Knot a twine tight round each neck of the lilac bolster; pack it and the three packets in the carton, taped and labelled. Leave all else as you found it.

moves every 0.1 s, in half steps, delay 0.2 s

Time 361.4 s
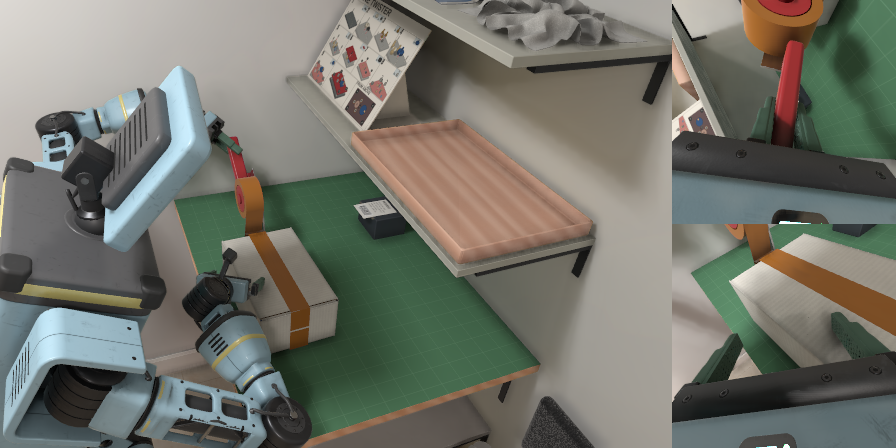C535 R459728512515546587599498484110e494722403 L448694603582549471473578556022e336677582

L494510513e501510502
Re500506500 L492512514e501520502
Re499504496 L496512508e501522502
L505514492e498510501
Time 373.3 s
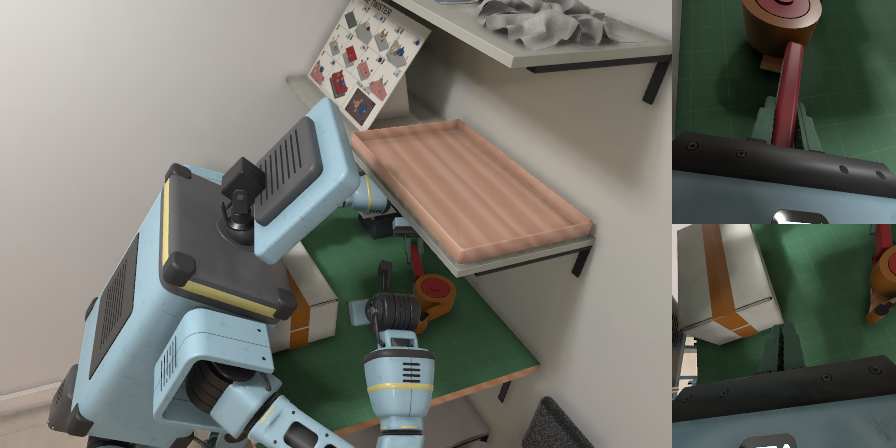C535 R531716480477565573595500530003e541720374 L577753565506564423400502494022e499717586

L500512500
hold
hold
hold
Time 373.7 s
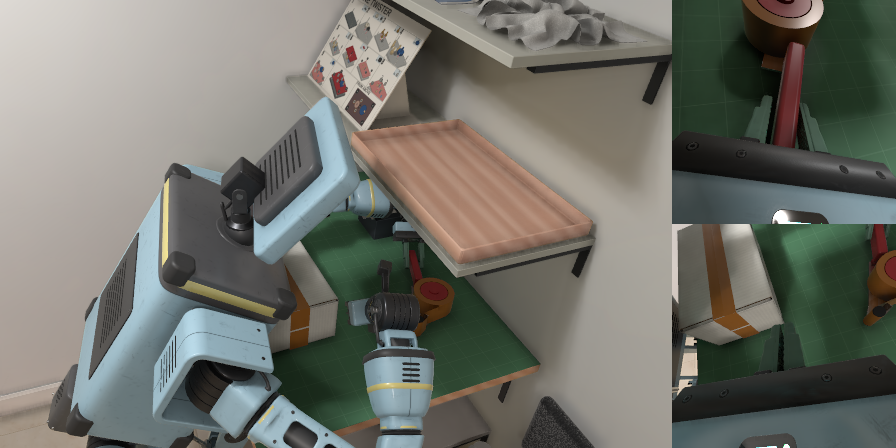C535 R531716480477565573595500530003e540720374 L577757565504563422400500494037e502717584

hold
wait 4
L501502502
hold
hold
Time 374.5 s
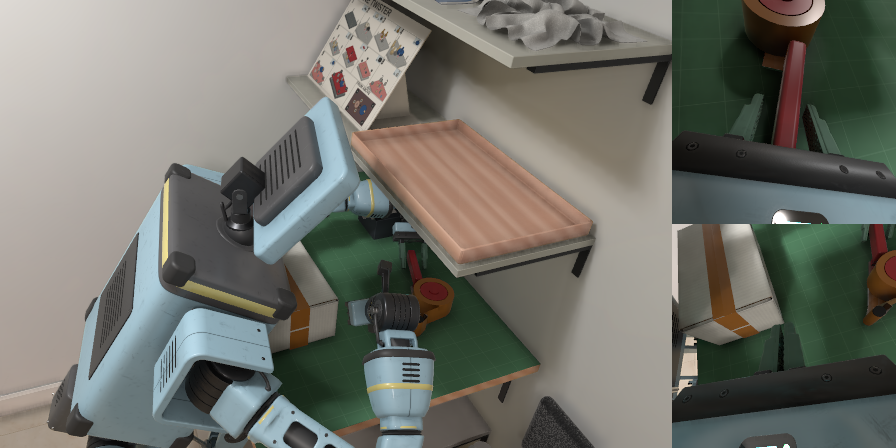C535 R531716480477565573595500530003e540720374 L577757565505564423400500494050e501717584

hold
L500486504498500501500
L499468509
L498442518498500501500
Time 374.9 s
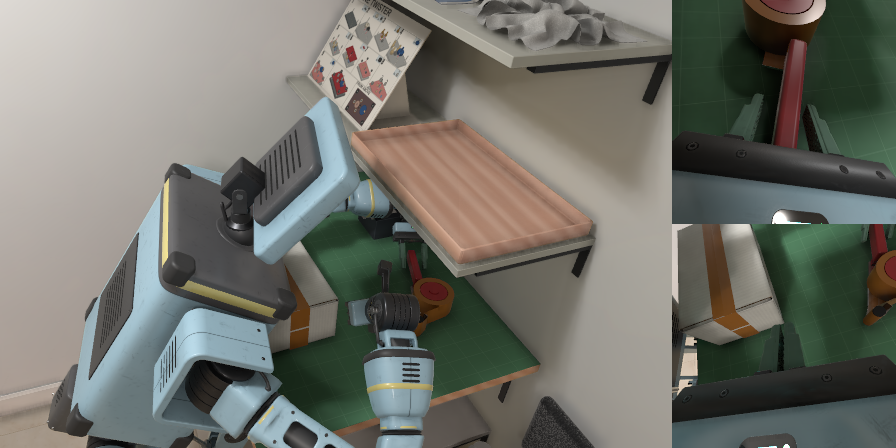C535 R531716480477565573595500530003e540720374 L577757566505564423400500494050e501717584

L496424523498498501500
L486438520498490501500
L475464513503482501500
L468478512503478501500
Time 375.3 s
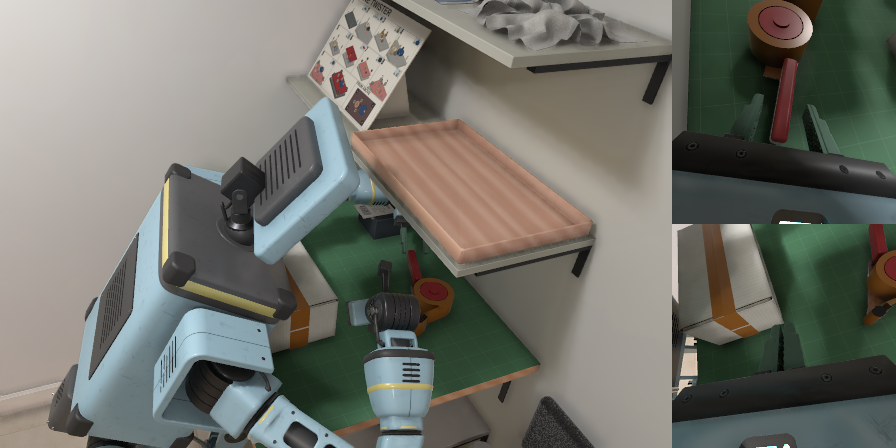C535 R531716480477565573595500530003e540720374 L577744569506562422400500492050e501712586

R500500500 L467478508503476501500
L465478509503474501500
L455478512505468502500
L445478514508460504500e393490557
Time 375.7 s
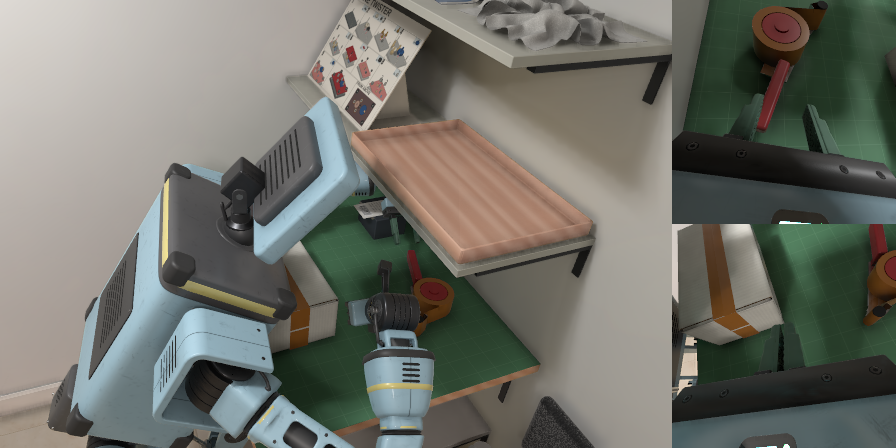C535 R531716480477565573595500530003e540720374 L570739572518565426403499475050e487715598

L436480517508454504480e382474554
L426482530506446504500
L416482544507440506500
L412486552505440509500
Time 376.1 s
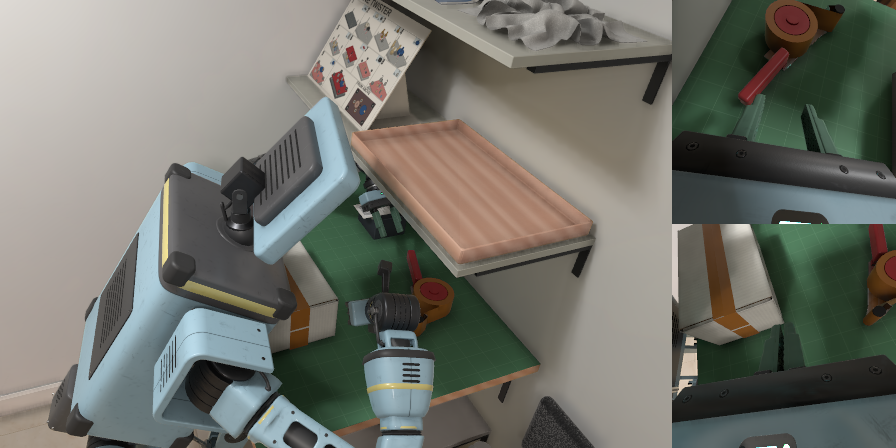C535 R531716480477565573595500530003e540720374 L558734576539569439416499445039e464713610

L414492555505442507500
L418494556505444507500
L427494550503450508500
L450496538502464506500
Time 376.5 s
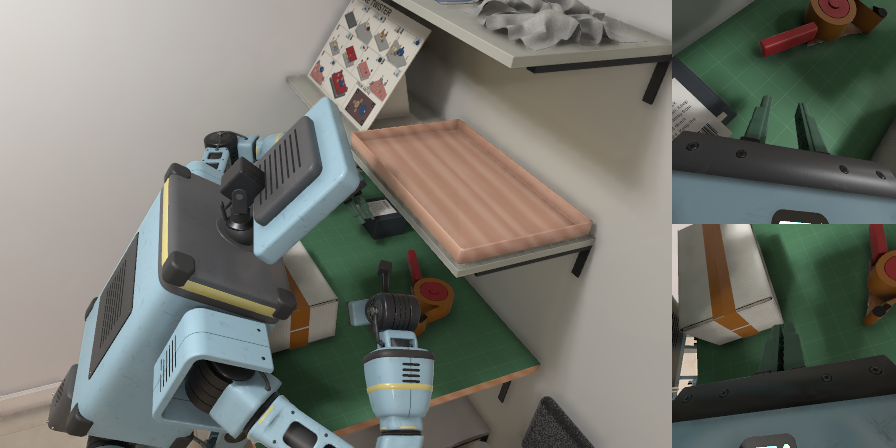C535 R531716480477565573595500530003e540720374 L539732588558574465449499414030e434699616

L472498523501478504500
L489500510501490502500
hold
L498500501
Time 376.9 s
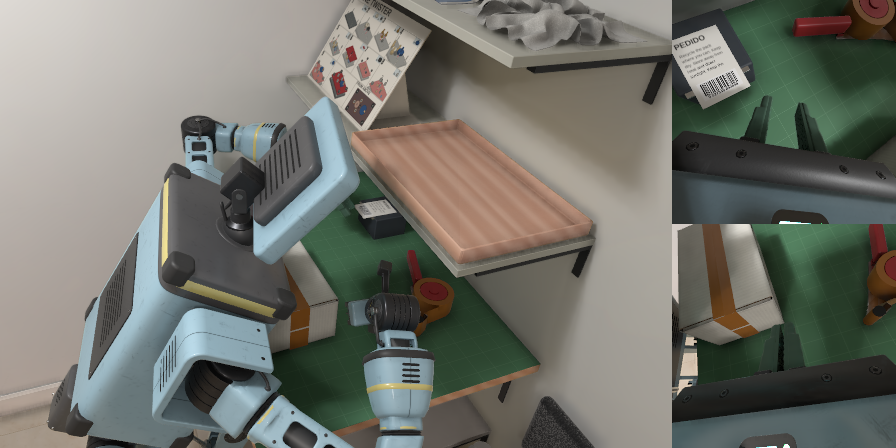C535 R531716480477565573595500530003e540720374 L529731595562576481471500404030e419687613

hold
L502500499
R501500497 L506500498 B499500501
R502500493500502500500 L509500495 B499501503
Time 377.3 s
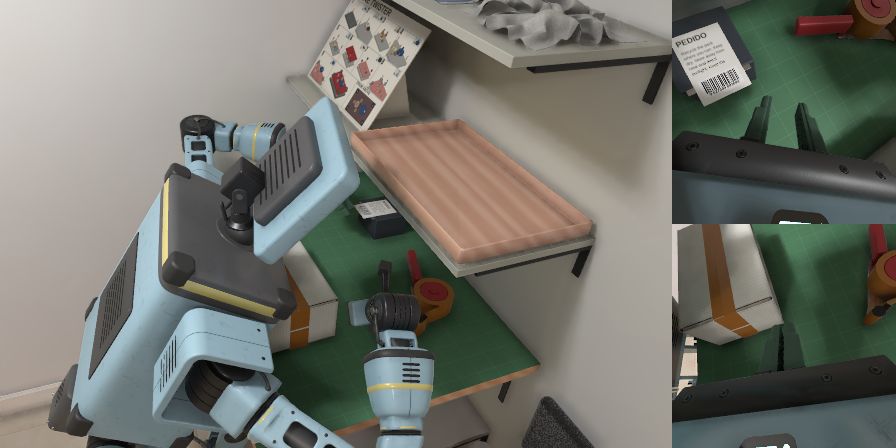C535 R531716480477565573595500530003e540720374 L529731595562577482472500404030e418687613

R502500489 L511500490500502500500 B499502506
R503500486500502500500 L516500486500504500500 B499502508
R505500483500504500500 L520500484500504500500 B499502509
R506500481500506500500 L524500478500504500500 B499503511
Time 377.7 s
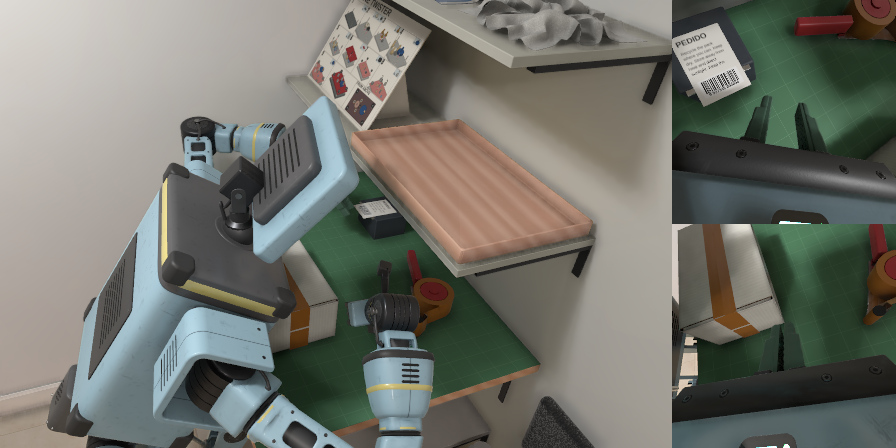C535 R531716480477565573595500530003e540720374 L529731595562577482472500404030e418688613

R508500476500506500500 L528500477500506500500 B499503513
R507500474500506500500 L531500476500506500500 B498504515
R509500471500506500500 L536500472500506500500 B498504516
R508500469500506500500 L537498467500508500500 B498505518
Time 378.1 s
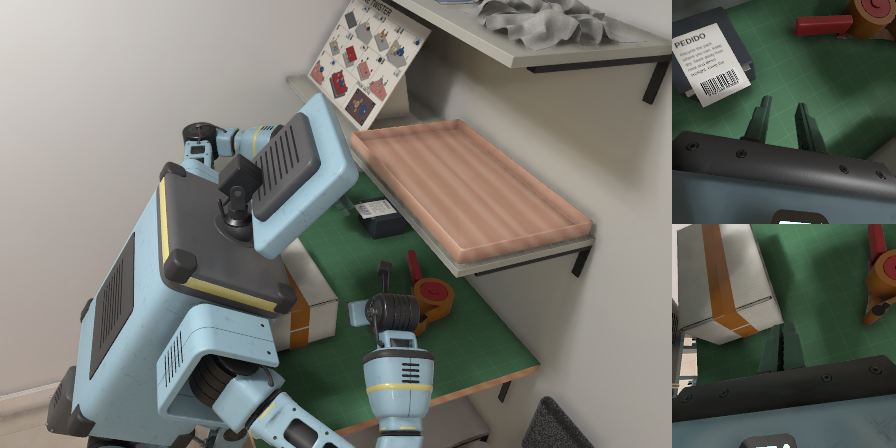C535 R531716480477565573595500530003e540720373 L529731595561577481471499404030e419694615

R511500466500508500500 L541500466500508500500 B498505519
R510500464500508500500 L544500464500508500500 B497505520
R509500460500508500500 L546500462500508500500e558528502 B497505521
R510500458500508500500 L545498460500508500500 B497506522
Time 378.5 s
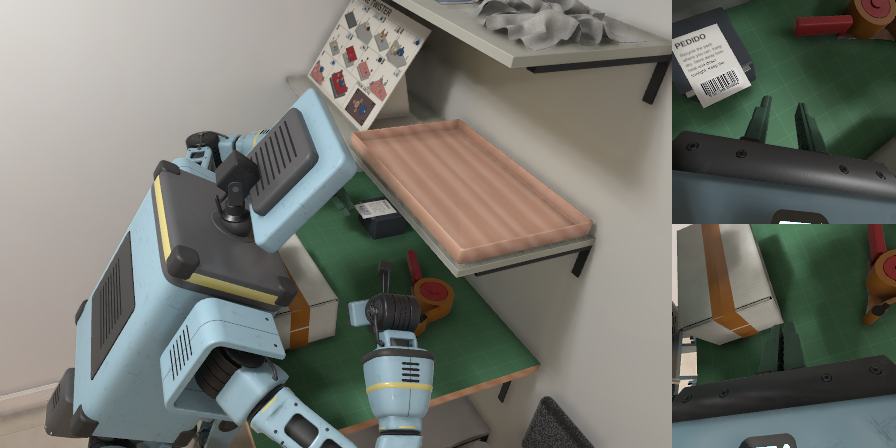C535 R531716480477565573595500530003e539719373 L529731595561577481471499404030e421701618

R513500459500510500500 L547500459500508500500 B497506523
R511500460500510500500 L549502459500510500500 B497506524
R512500457500510500500 L551500458502510499500 B497506524
R512500457500508500500 L551498458502510499500 B497506524
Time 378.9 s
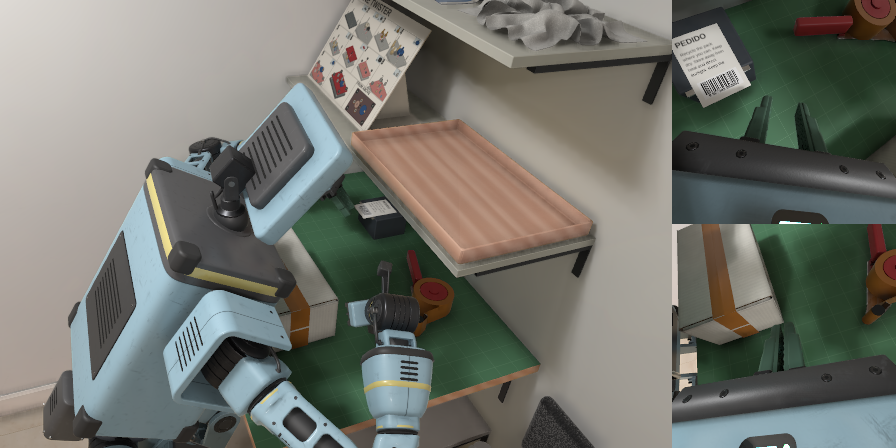C535 R531716480477565573595500530003e537716371 L529731594561577481472499404030e422708619

R512500457500508500500 L550500456500510500500 B497506524
R512500457500510500500 L549500459499510498500 B497506523
R511500460500510500500 L547500459499508498500 B497506522
R511500460500508500500 L547498459500508500500 B497506522
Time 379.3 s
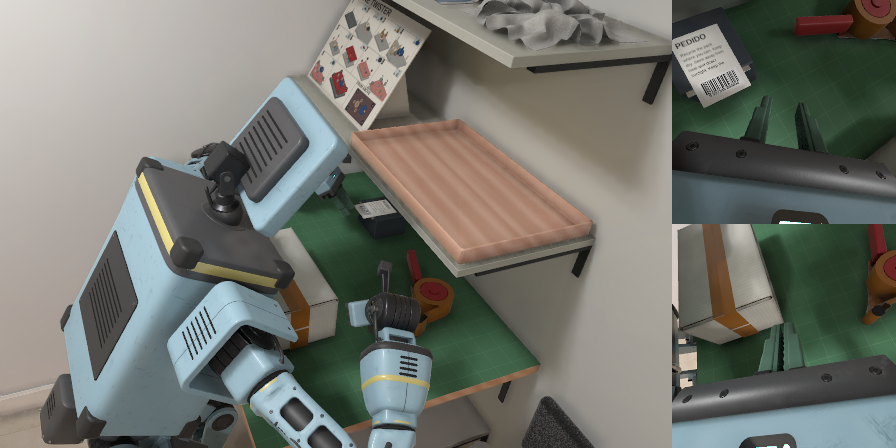C535 R531716480477565573595500530003e534710369 L529731594561577481471500404030e424712619

R511500460501508502500 L546500462500508500500 B498505522
R510500462501508502500 L544500463500508500500e550498492 B498505521
R508500465500508500500 L543500465500508500500e546498492 B497505520
R507498467499506498500 L539500466500508500500 B497505519
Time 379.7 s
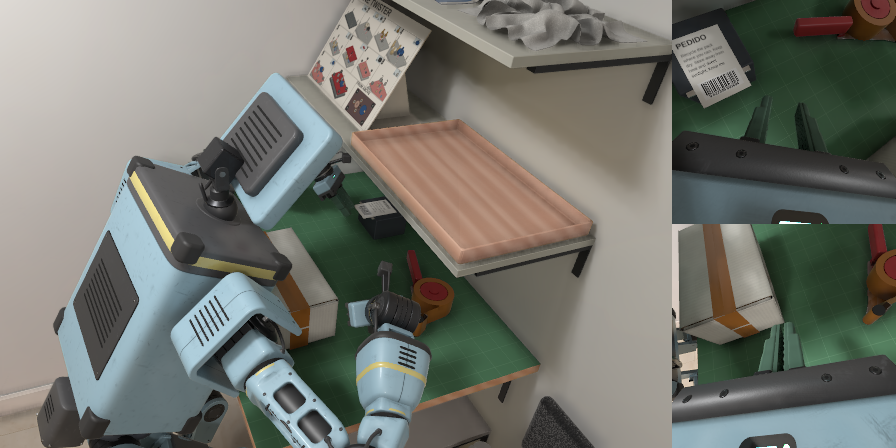C535 R531716479477564573595500530003e528698366 L529731594561577481472500404030e424715618

R508498469500506500500 L534498470500506500500 B498504517
R509500473500506500500 L533500473500506500500 B498504515
R510500475500506500500 L531500476500506500500 B498504514
R505500479500506500500 L524500478500504500500 B499503512
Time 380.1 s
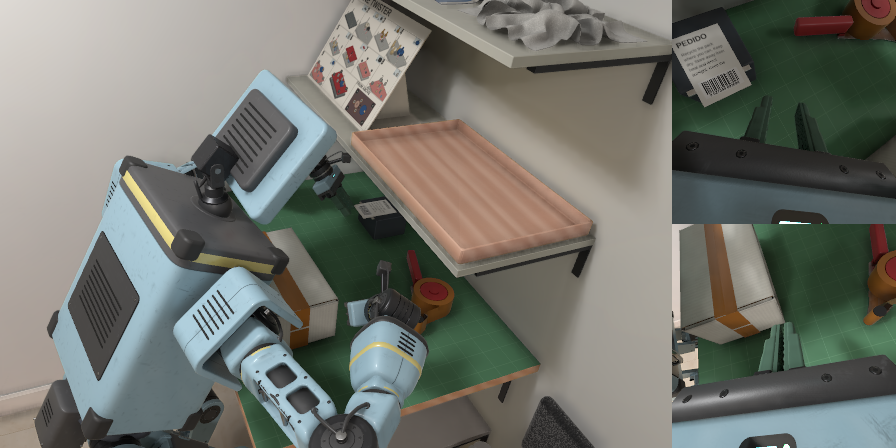C535 R531716480477565573595500530003e521682366 L529731594561577481472499404030e424715617

R504500482 L519500482500504500500 B499502510
R505500485500502500500 L518502485 B499502508
R504500488500502500500 L513500489500502500500 B499502507
R502500493500502500500 L509498495 B500501505
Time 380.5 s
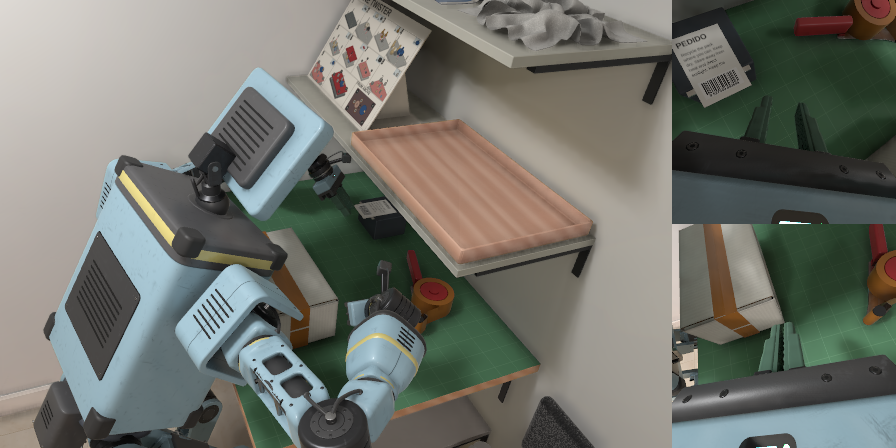C535 R531716480477565573595500530003e517675367 L529731594561577481472499404030e424715616

L504500499
hold
L501500497
hold
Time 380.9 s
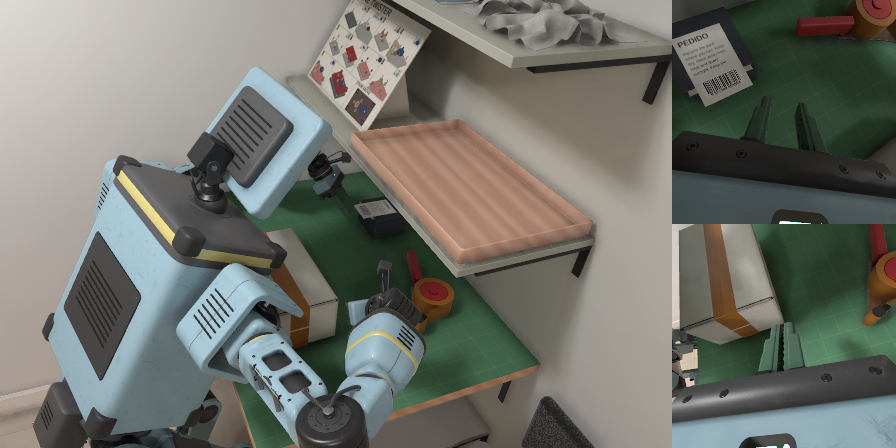C535 R531716480477565573595500530003e516674368 L529731595561577482472499404030e424715616

hold
hold
R506500515500502500500 L496500508487496500500
R509500531502504499500 L492502518474490499500
R513500546503506501500 L488504530461484499500
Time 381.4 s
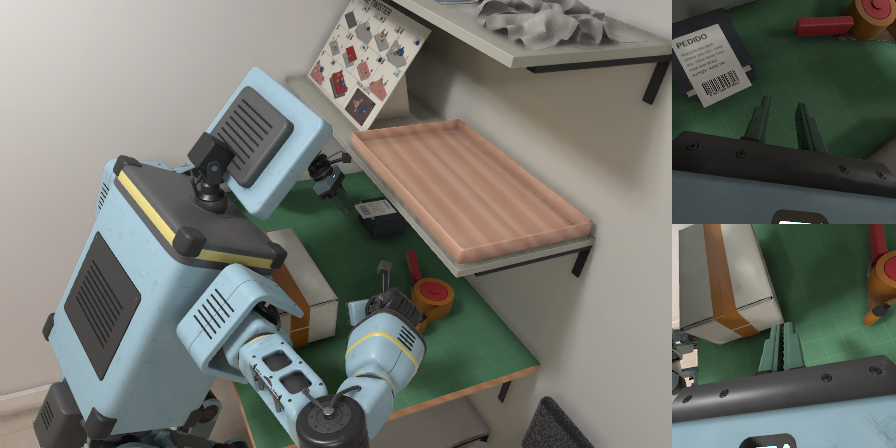C535 R531716480477565573595500530003e516674368 L529731594561577482472499404030e424715616

R517500558503508501500 L485502535453480500500
R518500561504508500500 L485502535449480500500
R520500559504510500500e571638553 L485502533449480500500
R520500561504510500500e564628568 L485502533451480499500
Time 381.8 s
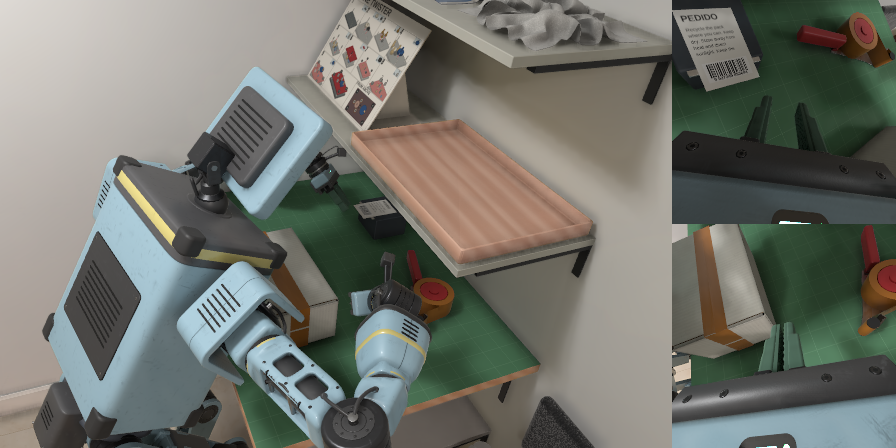C535 R534716489479564574596500527003e527683373 L527731600564570469483473405030e419719616

R518498561504510500500e553596574 L485500535451480499500
R519498570504510500500e549574586 L483502540442478500500
R524500587504512500500 L479504548430474500500
R527500601504514500500 L478504551427472499500
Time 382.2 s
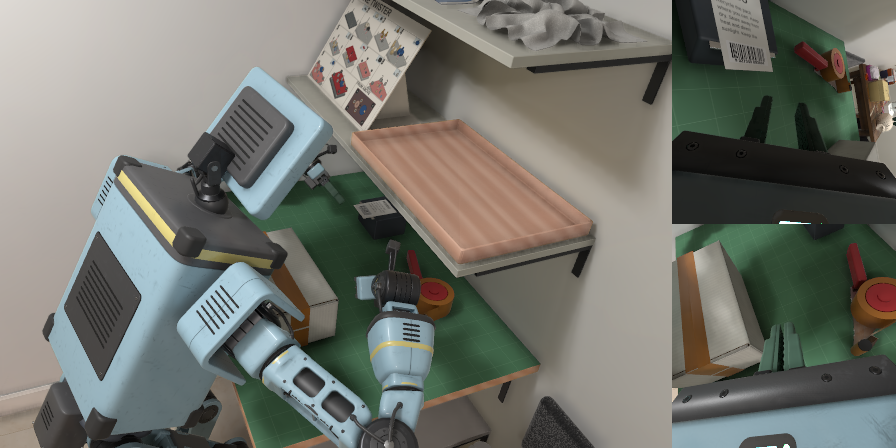C535 R538716502484561578598500520003e541709387 L523731607570555455496439421030e413724616

R528502605504514500500 L482506545438474499500
R526506605506514500500 L487506535451480499500
R524510604504514500500 L495506525459484498500
R522516605502512499500 L499510520466486500500
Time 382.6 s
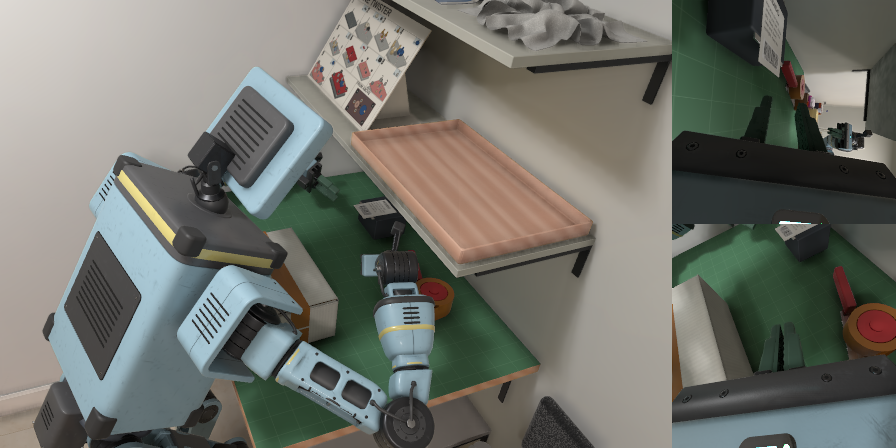C535 R543716523491558581599500511003e551722411 L519732618580529448508408461030e406731614

R519520604501510497500 L503510514475490501500
R517524603502510499500 L507512508481492501500
R515524603502510499500 L510512505487494500500
R515526603500510500500 L513514500493498498500
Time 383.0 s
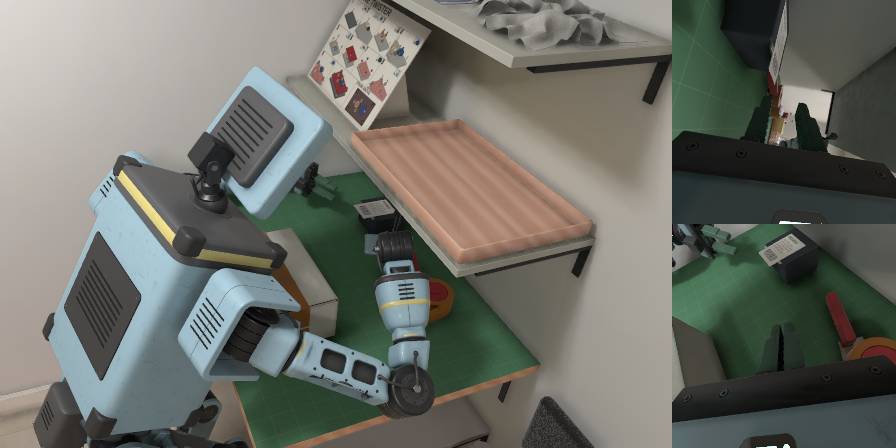C535 R548719546498556583600500502003e554727435 L518734622586516451511401487030e405736611

R517526603500510500500 L515514499497500499500
R517526603500510500500 L514514497
R517524603501510497500 L513512495
R516526601501510497500 L514514497
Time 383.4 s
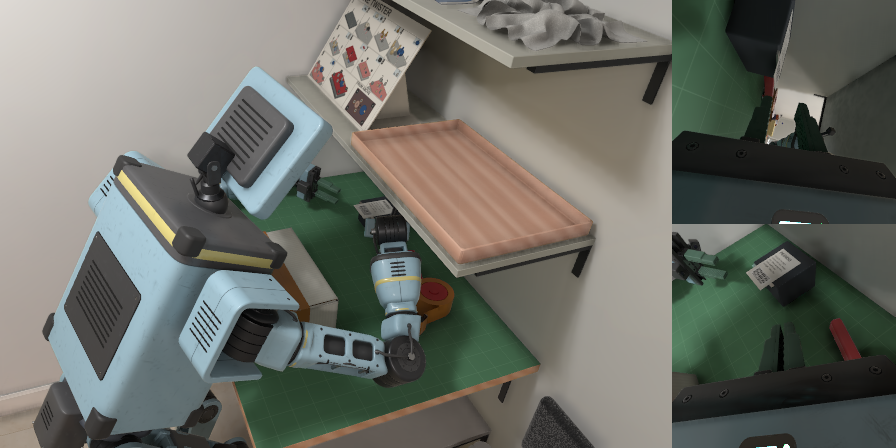C535 R551724569504556583600501495003e551728456 L521737623587512452511401494030e407738610

R515526597500508500500 L514512497
R513522582500508500500 L511510496
R513516557 L508508497
R509510531502504499500 L504504499
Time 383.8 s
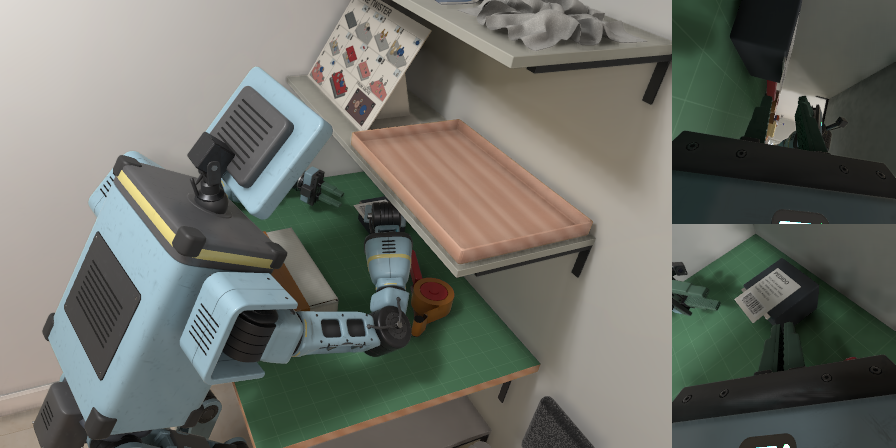C535 R554729592510556582599500488003e545726475 L524740622587512452511401494030e410739609

R506504511
hold
R502502499
hold
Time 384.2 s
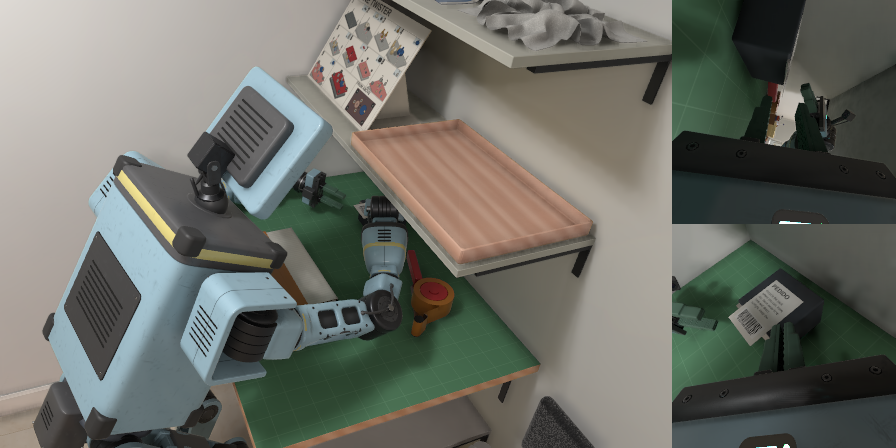C535 R555731600512556582599500485003e541724483 L525741622587512452511401494030e411739609

hold
R502506510 L506502498
R502514523 L513506495
R501524536 L528510490
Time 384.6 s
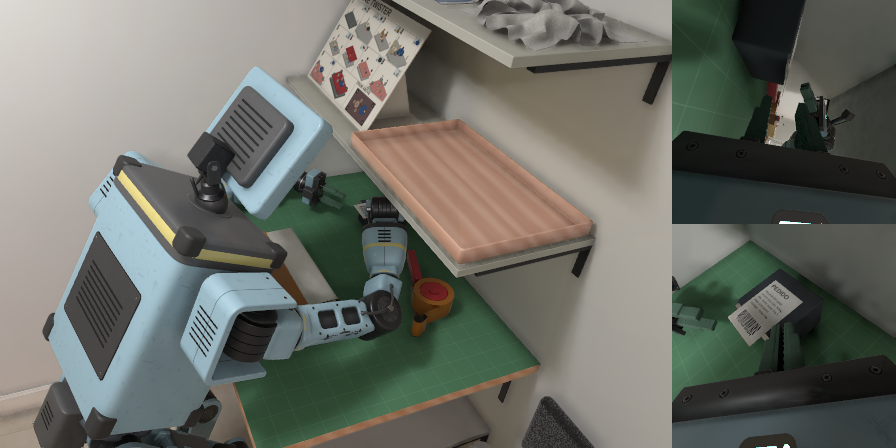C535 R555731600513556582599500485003e541724482 L525741622587512452511401494030e411739609

R502532540 L539512485
R502530527 L539508484
R502524510 L532502482
R501520502 L530498483
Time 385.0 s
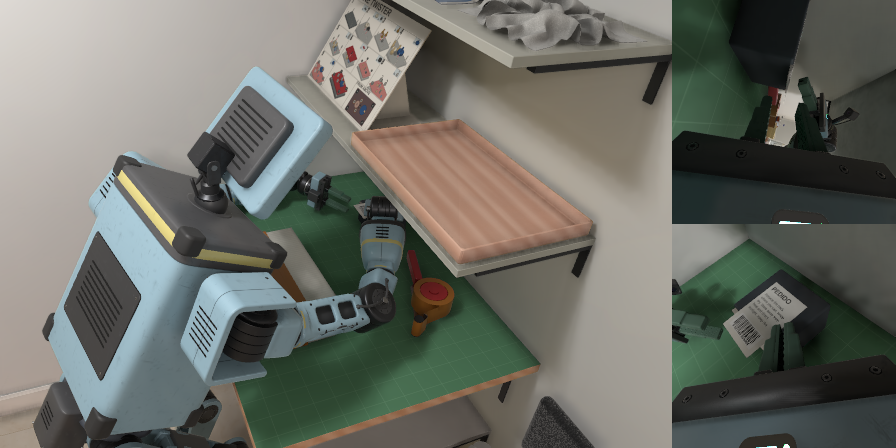C535 R556736607512556582599500485003e537723488 L531743620587512452511401494030e416740607

R498518501 L527500486
R500518500 L520502490
R502520499 L513502495
hold
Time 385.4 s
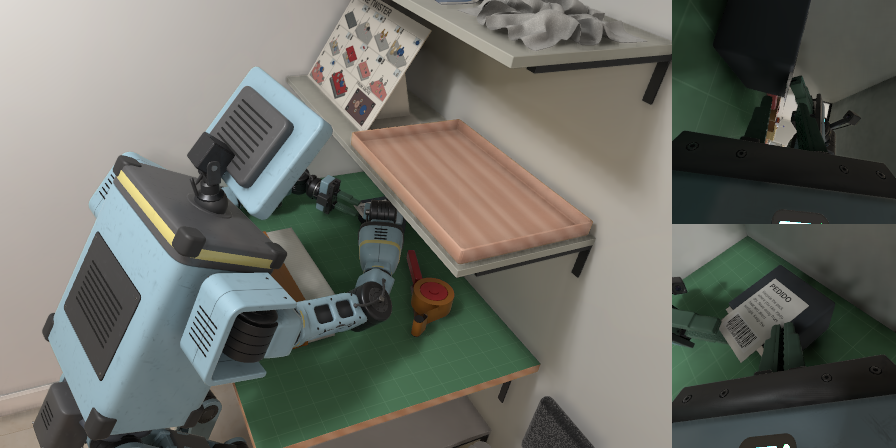C535 R556739609513555583599500485003e536725489 L537743616587512452511401494030e421739606

hold
L500500500500500500470
hold
L503502501
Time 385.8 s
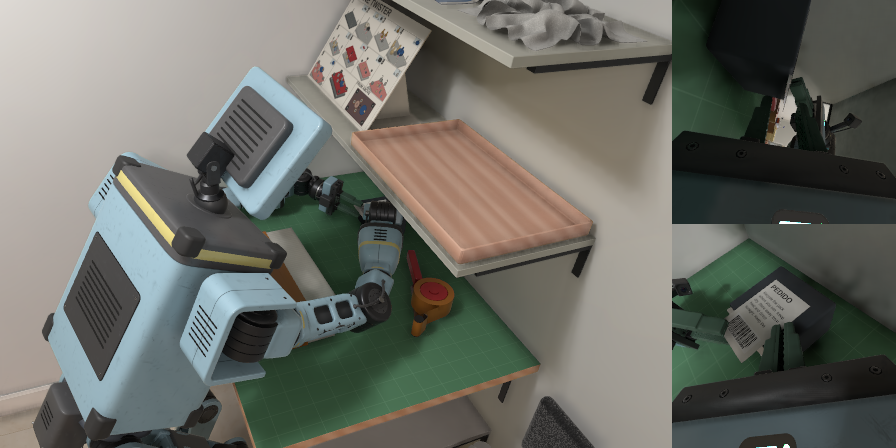C535 R555739609513554583599500485003e536725489 L539743615587512452511401494030e423739605

hold
hold
hold
hold
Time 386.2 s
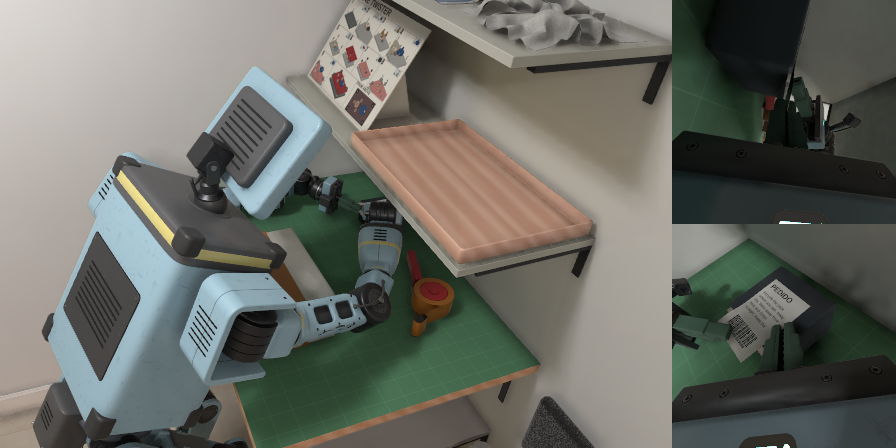C535 R555739609513554583599500485003e536725489 L539743615587512452510401494001e423739605

hold
hold
hold
hold
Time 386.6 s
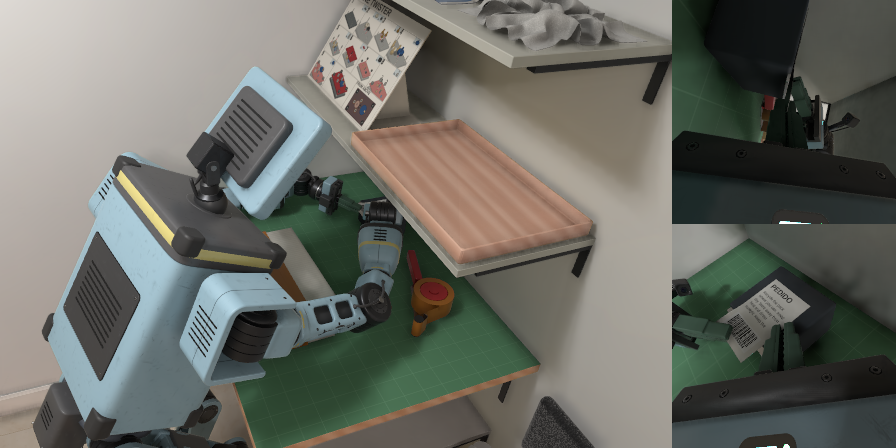C535 R555739609513554583599500485003e536725489 L539743615587511452510401495000e423740605

L500506500
L496506500
L490504497
R501520497 L485502493
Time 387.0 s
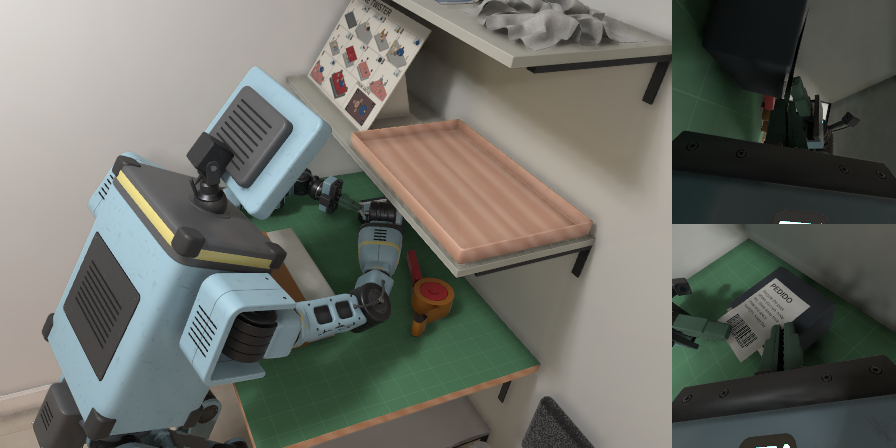C535 R555739609513554583599500485003e536725489 L539742615587511452510401494000e423740605

L477500489
L476500492
L486500497
L493498498
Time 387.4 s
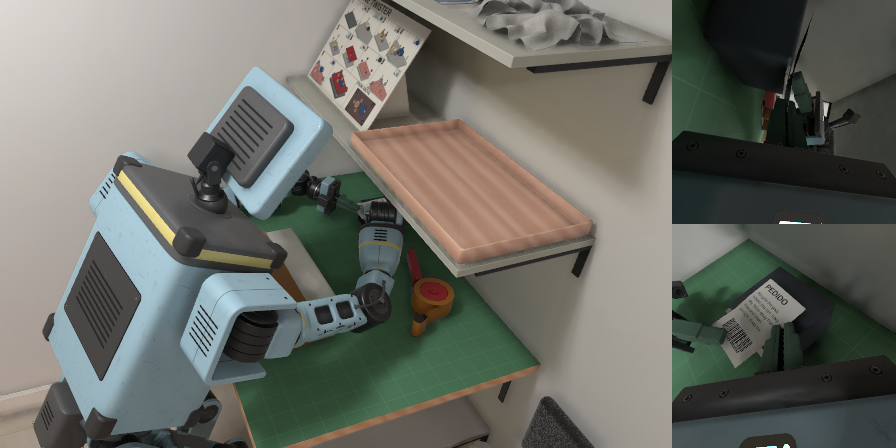C535 R555739609513554583599500485003e536725489 L536742614587512453510401494000e419740606

hold
hold
hold
hold
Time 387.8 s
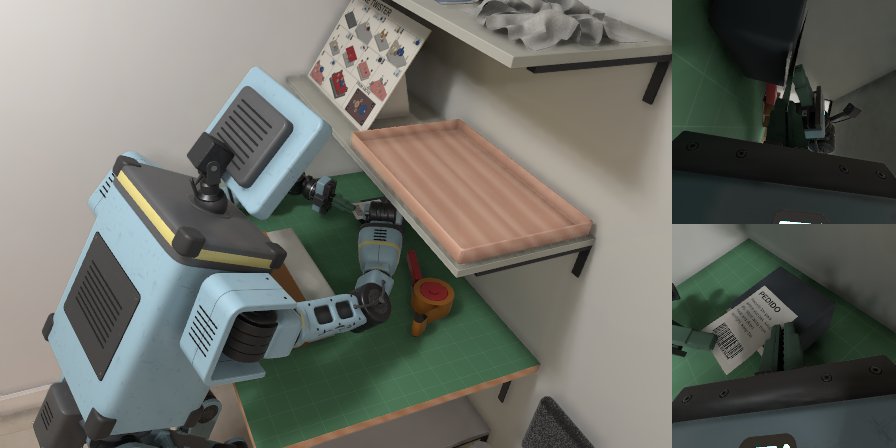C535 R555739609513554583599500485003e536725489 L534742613587512453511401494000e416741607

L503502501
L503502503
L503502503
L503502501
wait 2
R502512495 L496500500
